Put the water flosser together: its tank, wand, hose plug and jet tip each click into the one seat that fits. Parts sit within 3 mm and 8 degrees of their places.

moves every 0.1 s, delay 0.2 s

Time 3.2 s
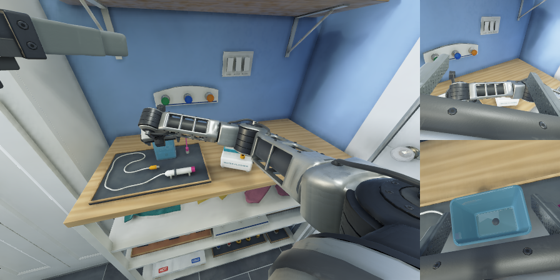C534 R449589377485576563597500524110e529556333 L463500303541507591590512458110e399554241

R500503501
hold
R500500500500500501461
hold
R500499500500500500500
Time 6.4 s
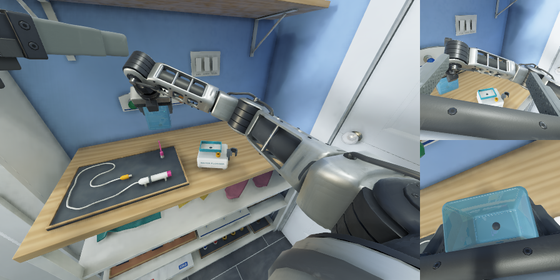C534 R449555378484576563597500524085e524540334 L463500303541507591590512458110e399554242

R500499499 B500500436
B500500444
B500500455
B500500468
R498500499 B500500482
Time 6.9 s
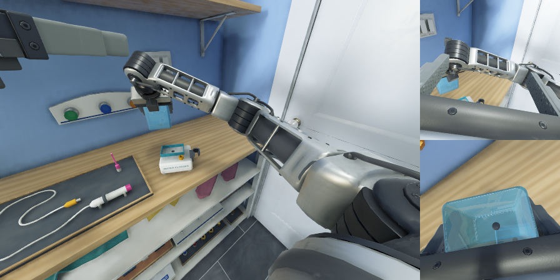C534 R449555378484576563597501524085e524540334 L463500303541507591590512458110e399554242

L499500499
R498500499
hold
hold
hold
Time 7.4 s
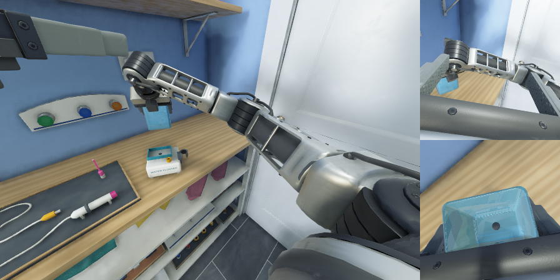C534 R448555378484576563597500524085e524540334 L463500303541507591590512458110e399554241

R493505490
R486511479500499500500
R479516470
R476518464500499500500e485501495
R474521461e480499493
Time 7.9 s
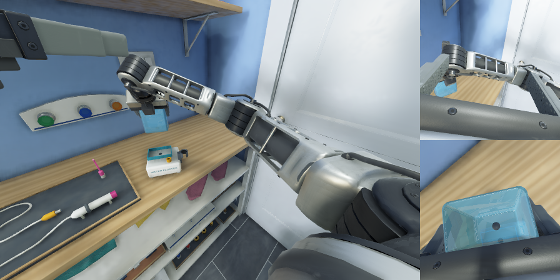C534 R445557374484576563597501525085e522541333 L463500303541507591590512458110e399554241

R474520460500499500500e477501491
R475519463e480498491
R478518468499498499500
R484512476
R490508484
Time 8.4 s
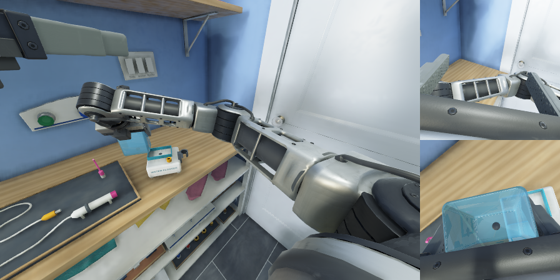C534 R432568353483575563597500526085e511542329 L463500303541507591590512458110e399554242

R495504493
R498501498
R500500500
hold
R502500501
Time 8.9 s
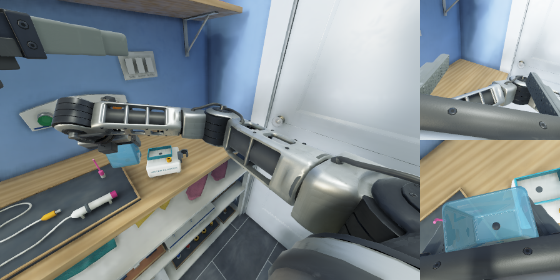C534 R427572345482576562596500527085e506543326 L463500303541507591590512458110e399554242

R508500508
R515501516501500501500
R520502521
R523502523
R524502524
R523502525
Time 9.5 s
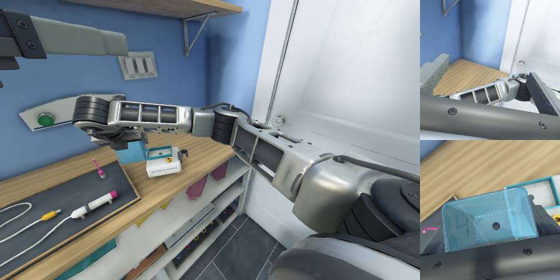C534 R432573351482575563596500527085e513544330 L463500303541507591590512458110e399554241

R522501524
R520502521500500501500
R515505515
R508507508
R503509503
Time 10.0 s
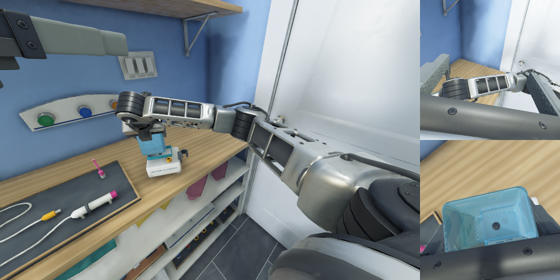C534 R445574365481575563596501527085e526545334 L463500303541507591590512458110e399554241

R501511501
R501512500
R500511500
R500506500
hold
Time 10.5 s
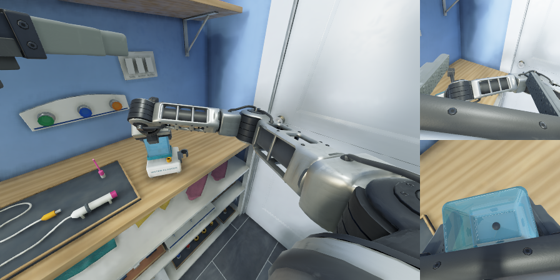C534 R447579367481575563596501527085e529548335 L463500303541507591590512458110e399554241

hold
R500506500499500500500
R501510499498500499500
R501514499497500499500
R501518499
R501521499496500498500
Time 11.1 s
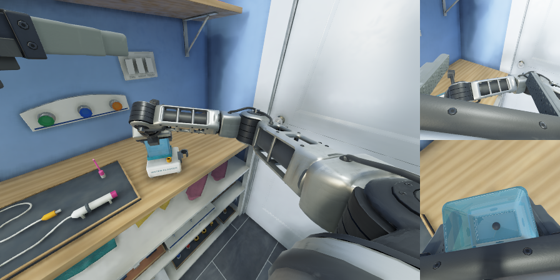C534 R447581367481575563596501527085e529548335 L463500303541507591590512458110e399554242

R501524499495500499500
R501525499
hold
hold
R501519499496500500500
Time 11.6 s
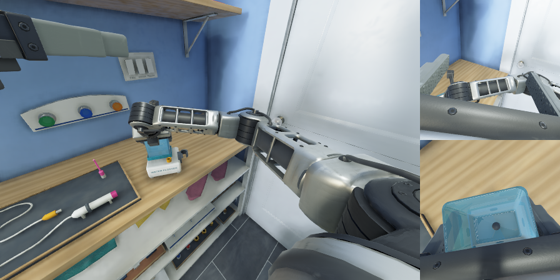C534 R447581368482576563596501527085e528549335 L463500303541507591590513458110e398554242

R501512499498500500500
R500507500499500500500
R500501500500500501500
R500499500
R500497500
hold
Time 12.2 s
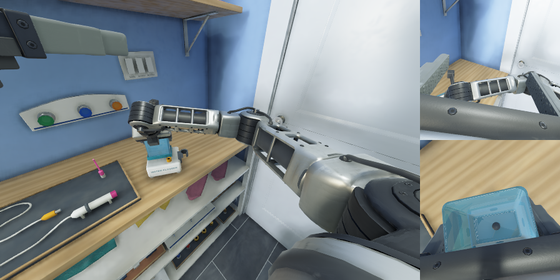C534 R447581367482576563596501527085e529548335 L463500303541507591590512458110e399554242

hold
R500498500501500501525
R500499500
hold
hold
hold
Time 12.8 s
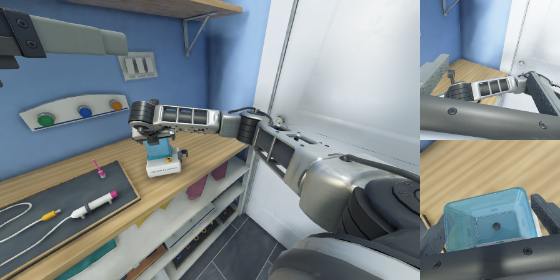C534 R447580367481575564596501527110e529548335 L463500303541507591590512458110e399554242

hold
R500501500
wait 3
R502487494
R503473487
R504463484
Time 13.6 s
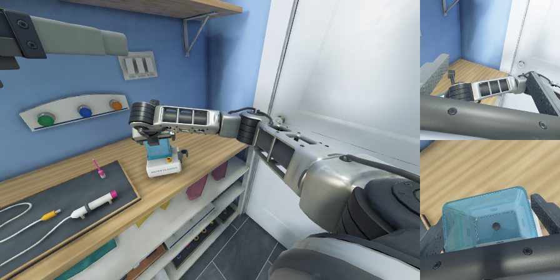C534 R447580367481575563596501527110e529548335 L463500303541507591590512458110e399554241

R503463482498501501484
R497470480490504506500
R490480477482507512480
R482493473477510516500
R475506467475512516481
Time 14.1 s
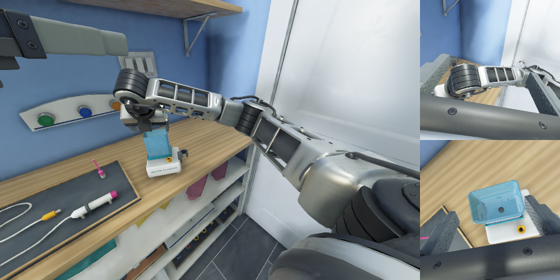C534 R447562357478580556597510523079e528541335 L463500303541507591590512458110e399554242

R472523464474513514500
R472535463473513513488
R474538465472513511500
R476534467471513510500
R479526470471514508500
